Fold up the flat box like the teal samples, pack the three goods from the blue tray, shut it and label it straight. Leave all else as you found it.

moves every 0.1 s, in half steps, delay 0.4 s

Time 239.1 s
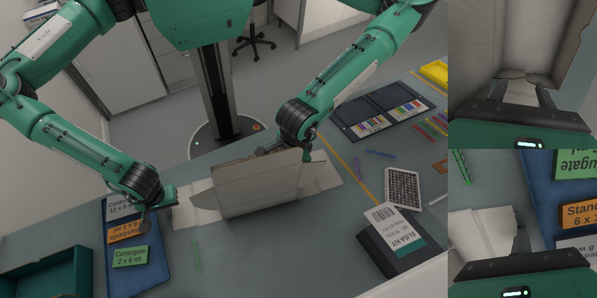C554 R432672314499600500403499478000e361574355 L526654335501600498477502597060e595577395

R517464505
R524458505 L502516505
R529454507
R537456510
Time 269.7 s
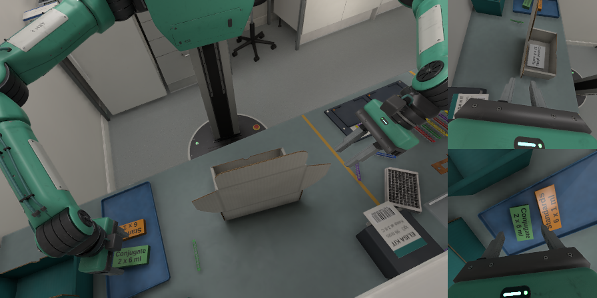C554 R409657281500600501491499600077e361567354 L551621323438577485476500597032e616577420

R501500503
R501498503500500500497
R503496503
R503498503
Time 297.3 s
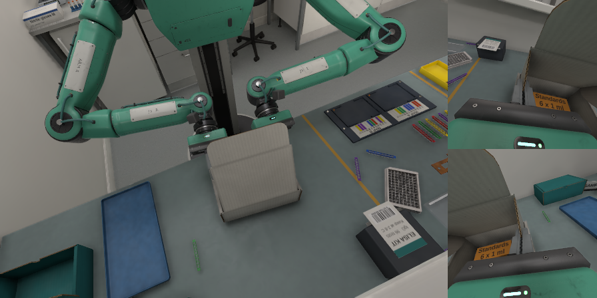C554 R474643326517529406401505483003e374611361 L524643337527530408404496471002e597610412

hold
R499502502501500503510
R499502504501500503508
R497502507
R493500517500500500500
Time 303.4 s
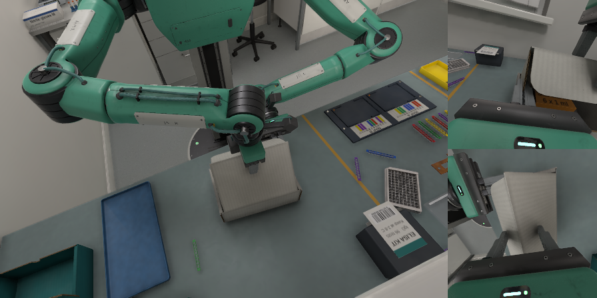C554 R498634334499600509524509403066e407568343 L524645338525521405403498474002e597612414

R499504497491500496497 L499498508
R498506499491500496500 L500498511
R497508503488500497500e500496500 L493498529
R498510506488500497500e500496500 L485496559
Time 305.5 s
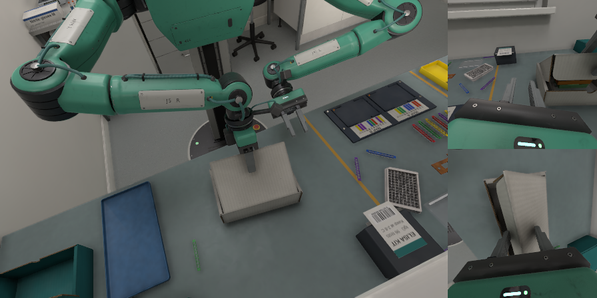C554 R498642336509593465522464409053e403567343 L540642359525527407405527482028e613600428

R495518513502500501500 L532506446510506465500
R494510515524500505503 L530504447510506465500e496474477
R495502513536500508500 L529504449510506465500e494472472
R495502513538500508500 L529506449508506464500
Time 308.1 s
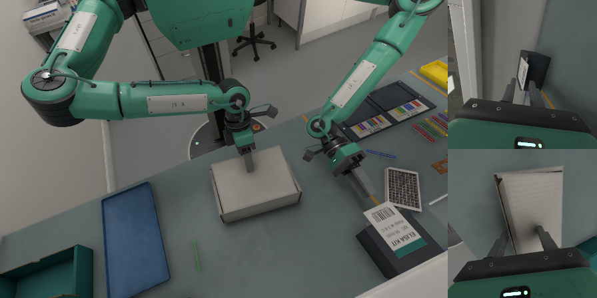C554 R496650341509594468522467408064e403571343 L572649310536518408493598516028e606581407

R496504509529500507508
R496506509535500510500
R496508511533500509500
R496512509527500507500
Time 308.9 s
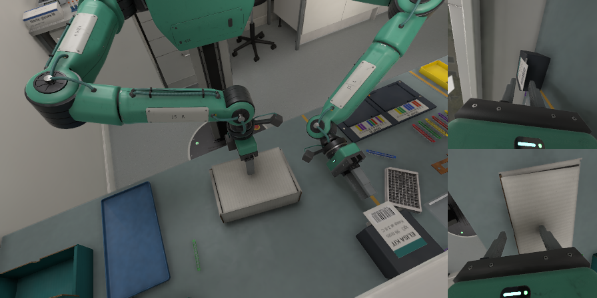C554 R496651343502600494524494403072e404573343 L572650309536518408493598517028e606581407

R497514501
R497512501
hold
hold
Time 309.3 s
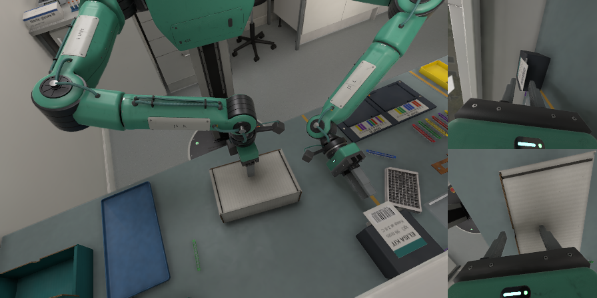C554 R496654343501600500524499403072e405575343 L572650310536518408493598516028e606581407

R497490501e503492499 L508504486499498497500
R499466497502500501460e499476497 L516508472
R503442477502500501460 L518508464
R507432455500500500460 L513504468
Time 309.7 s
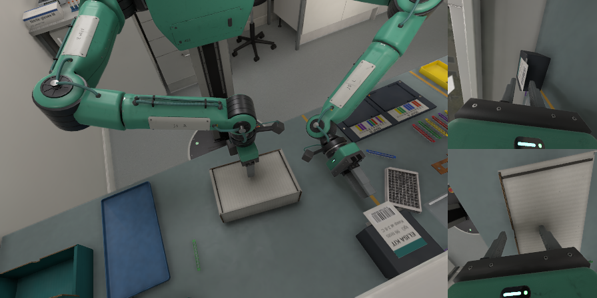C554 R496654343501600499524498403072e405576343 L572650310536518408493598516028e606581407

R512442432500500500460 L507502477
R517456414 L505500483500500500472
R521470403e534492501 L504498491
R521478409e540494501 L501498496
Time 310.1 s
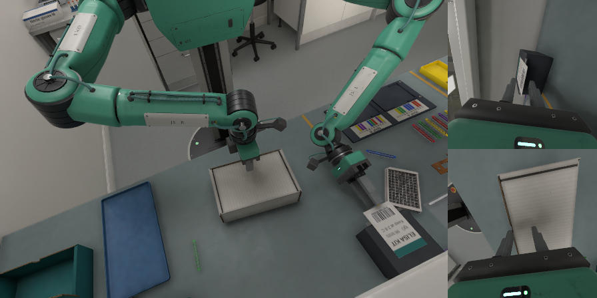C554 R497646339500600499524499403030e405571343 L575652304537517409494599516028e604582405

R511488444e530498501
R502496479498500499500
hold
hold
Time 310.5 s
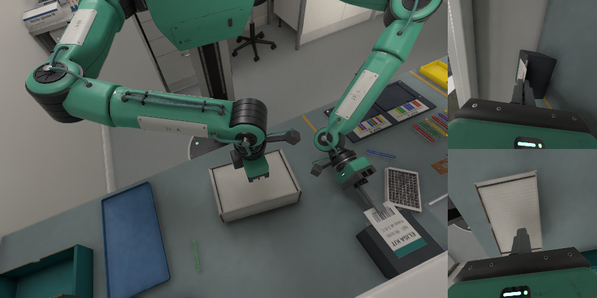C554 R501638322500600500524500403000e409568343 L576652300537517409494599516000e603583404

hold
L497488503
L495472507
L492452514
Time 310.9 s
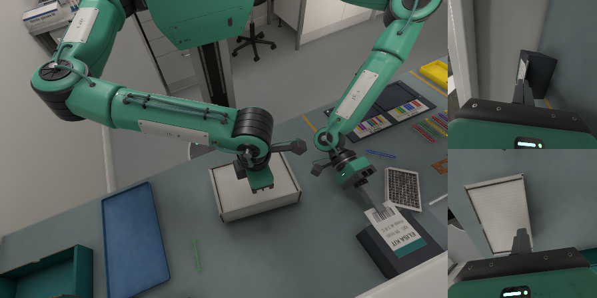C554 R502637317500600500524500403000e412567343 L576652300537517409494599515000e603583404

L490438524e519464512
L479434537500502500500e520460514
L464440548500504500500e519464516
L435458556500504500500e505488504
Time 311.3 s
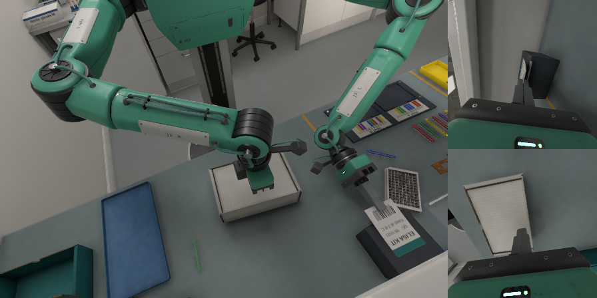C554 R502638316500600500524500403000e412567343 L576648301537517409494599516000e604582405

L410478559498504499500e487504484
L395492557498506499500e473514470
L395498553500506500500
L396500551500506500500
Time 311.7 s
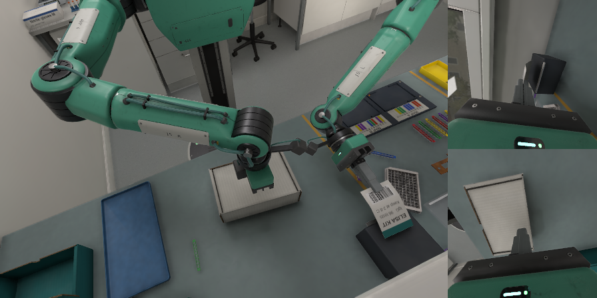C554 R502637317500600500524500403000e412567343 L568636311535518408494598516000e609573409

L398498552e458528460
L399500554500504500500e451528457
L397500554500506500500e446530457
L397500554e442536457
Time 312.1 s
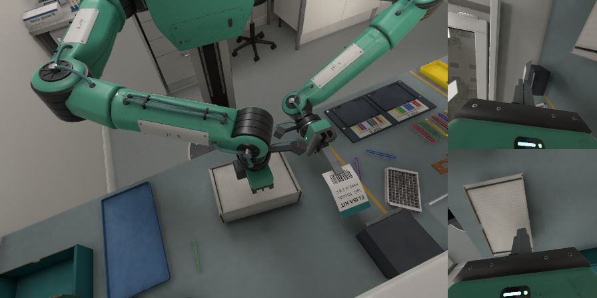C554 R502637316500600500524500403000e412567343 L550635321531518407494598517000e605575405

L398498552498504499500e433538456
L394502544498506499500e426542458
R499498502 L395504531e422538458
L395512510500504500500e415536460
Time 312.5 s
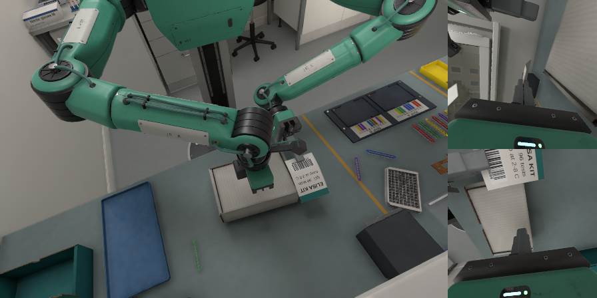C554 R502637317500600500524500403000e412567343 L526635333528518406495598517000e592583394

L404516492500504500500e416532467
L438510488500504500500
hold
hold
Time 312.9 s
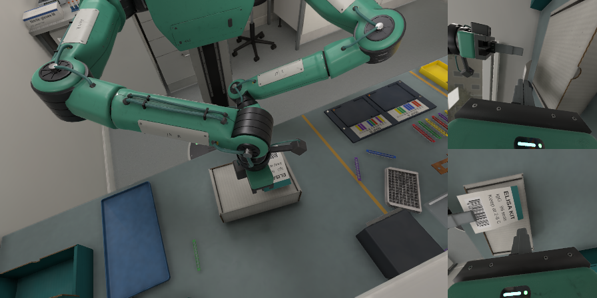C554 R502637317500600500524500403000e412567343 L505637339525517405496599517000e575591385

hold
hold
hold
hold
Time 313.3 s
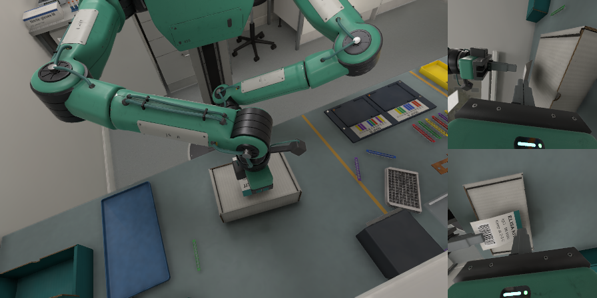C554 R502638316501600500524500403000e412567343 L497638337523517404496599517000e569594383

L502498501
hold
hold
hold
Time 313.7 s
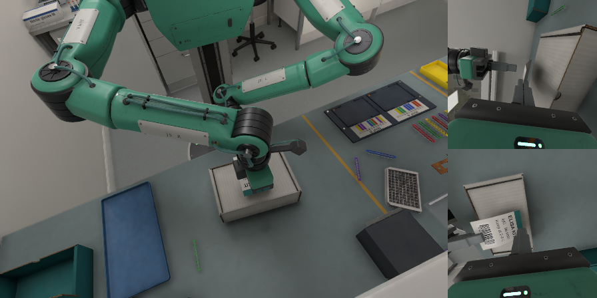C554 R502638316501600500524500403000e412567343 L497638337523517404496598517000e569594383

R501508503 L500512496
R502518505 L502524490
R502532507 L501534498
R499540508 L499534508
R497544507 L494534515e490520503
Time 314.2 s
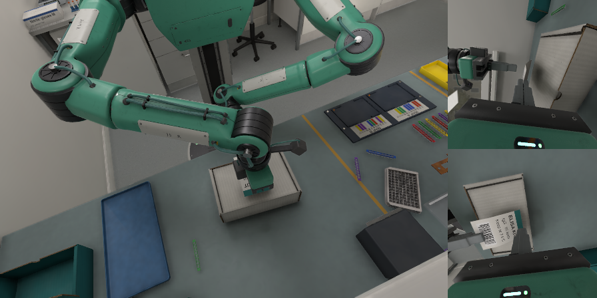C554 R502638316501600500524500403000e412568343 L497638337523517404496599517000e569594383

R498542506e507520503 L495528513e490516503
R499534502 L496520509e495512502
R499528502 L500510506e499506502
R499522502 L500504504
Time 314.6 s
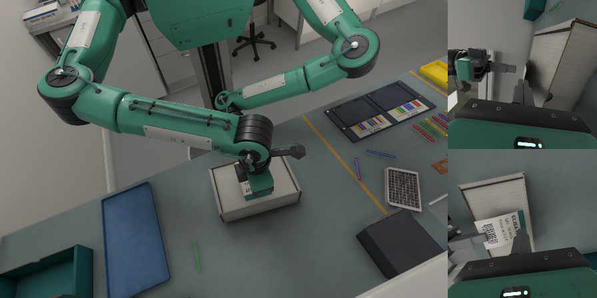C554 R502645318500600500524500403000e413572343 L497646337523517404496598517000e568598384

R499516502
hold
hold
R499506502 L499494502500500500510
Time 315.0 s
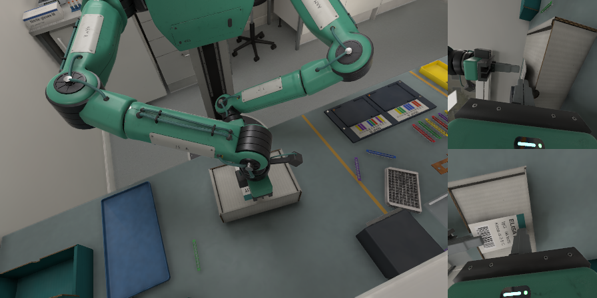C554 R502652318500600500524500403000e414575343 L497650338523517404496599517000e567600385

L499492502500500500509
L499490508
L498492516
L492492538e507528516
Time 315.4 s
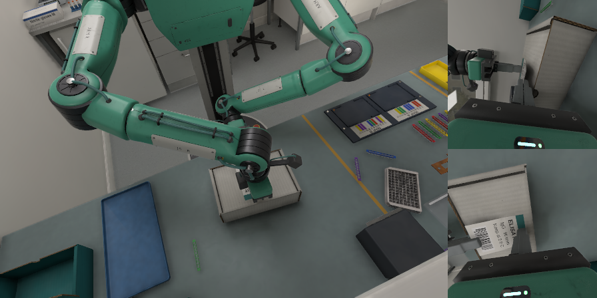C554 R502653318500600499524499403000e414575343 L497650338523517404496599517001e567600385

L487494553e512554530
L486500561e512570541
L486508557e509576547
L493534534e508578555
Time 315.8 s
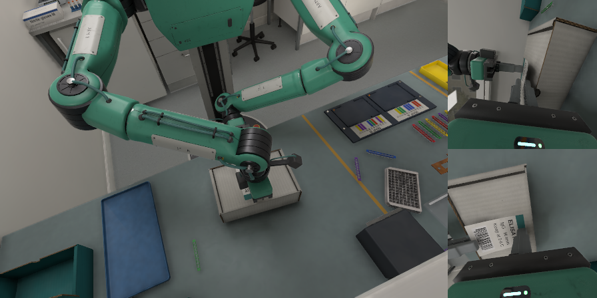C554 R502653318500600499524499403000e414575343 L497648340523517404496599517008e567602386

L500558506e509572558
L504550484e509552547
R499506504 L507526477e507524524
R497506514 L506508481
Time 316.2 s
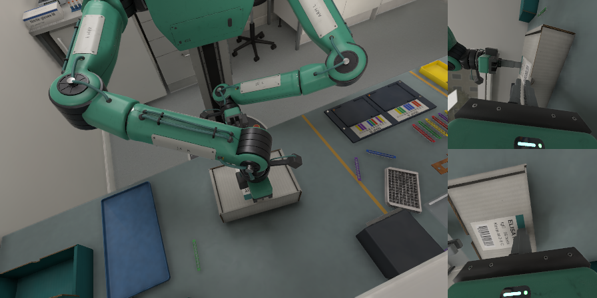C554 R502653318500600499524499403000e414576343 L494649351523518404496598517008e569613392

R494508526 L503502488
R489508543 L500498496
R486508557
R486508563
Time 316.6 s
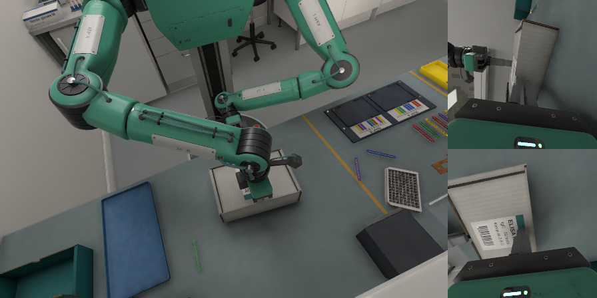C554 R502653318500600499524499403000e414575343 L495658349523517404496599517008e571624401

R486508563e483498500
R486508561
R485508561
R486508557
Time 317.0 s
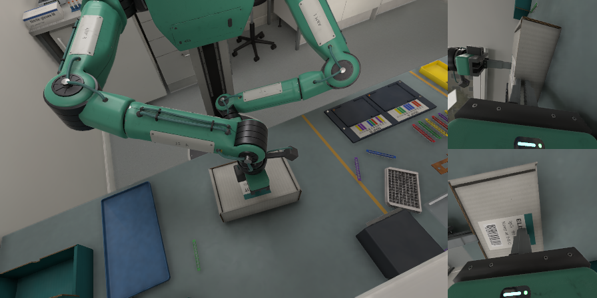C554 R500653324501600498524498403000e411575343 L495658348523517404496599517008e571624401

R487508553
R492506536
R494506519
hold
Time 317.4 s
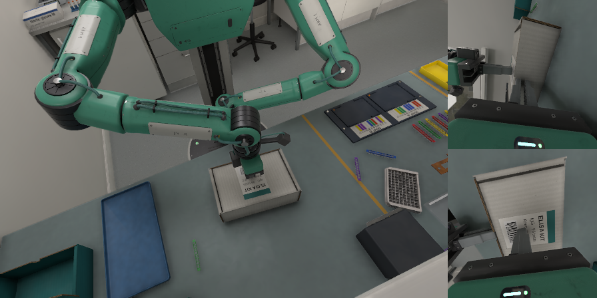C554 R497654336501600498524497403000e406574343 L495658348523517404496598517008e571624401

hold
R498484506 L495494517
R494464504504500500540 L493486538e502518518
R473448502503500499540 L500470554e517530539
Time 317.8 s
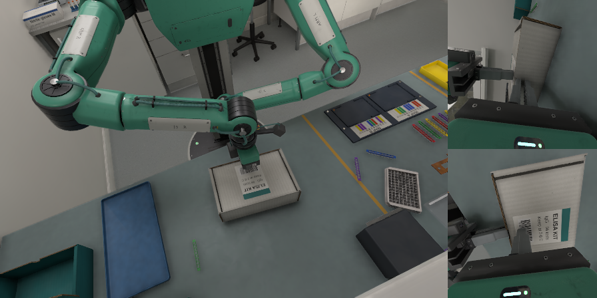C554 R496654340501600497524497403000e406575343 L495658348523517404496598517008e571624401

R447448505500500500540 L515454553500500500540e532532556
R433448501500502500540 L532452543500500500540e544528563
R431450501500502500540 L543458532498500499540e551524567
R433452501500500500540 L550462526498500499530e551520572
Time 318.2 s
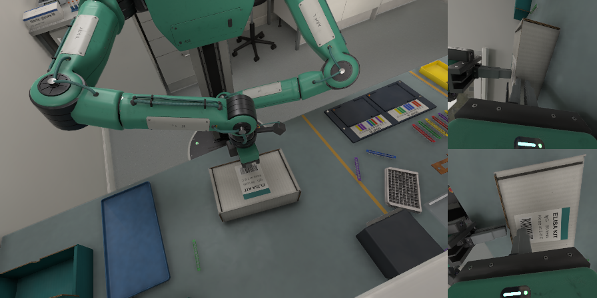C554 R495650341501600500524500403000e403572343 L494657352523517404496598517008e572627405

R433452501500500500532 L550462526e549514571
R432452503 L550462526e548498553
R436454503 L544464524
R461470502 L528476516
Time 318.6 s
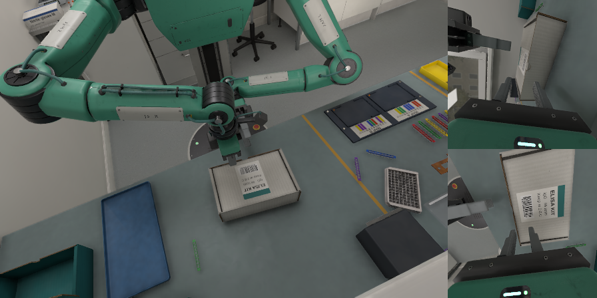C554 R484640341501600499523499403038e391567344 L500648360523518404496598517054e579632415

R485488500
hold
hold
hold
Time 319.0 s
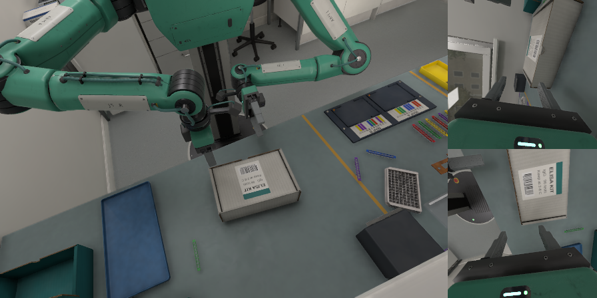C554 R469630341501600499523499403070e375561348 L511640365523517404496598517070e590631427

hold
hold
R501500503 L499500504
hold
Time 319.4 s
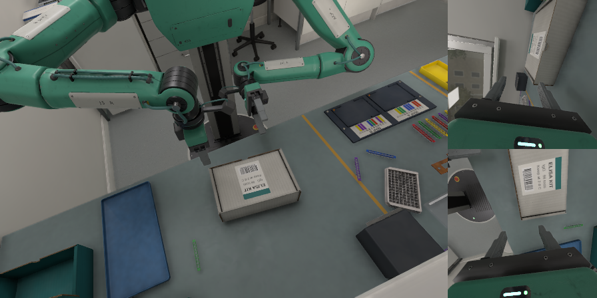C554 R468629341501600499523499403070e375561348 L511640366523517404496599517070e590631427

hold
R501498503
hold
hold
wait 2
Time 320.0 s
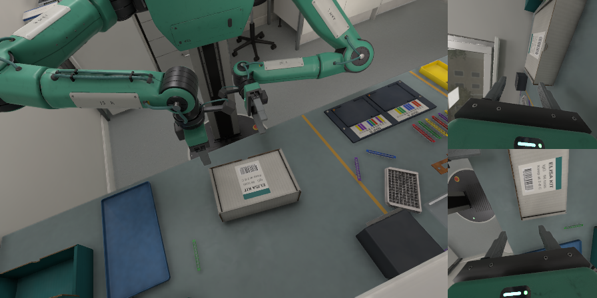C554 R468630341501600499523499403070e375561348 L511640366523517404496599517070e590631427

hold
hold
hold
hold
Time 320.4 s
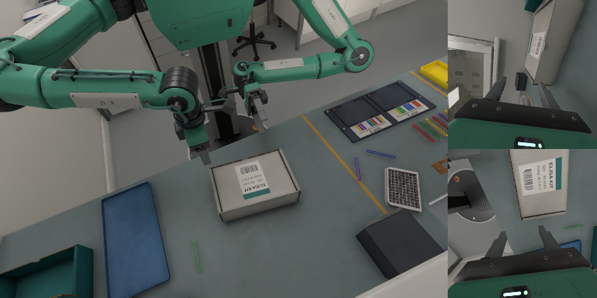C554 R468630341501600499523499403070e375561348 L511640366523517404496599517070e590631427

hold
hold
hold
hold
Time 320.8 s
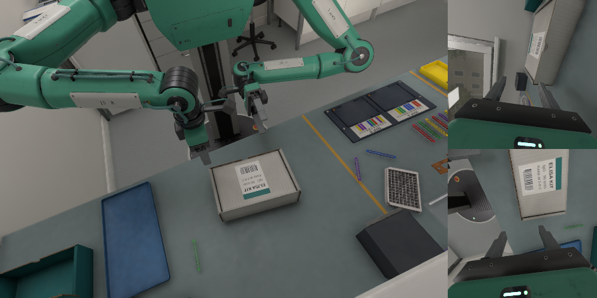C554 R468630341501600499523499403070e375561348 L511640366523517404496599517070e590631427

done
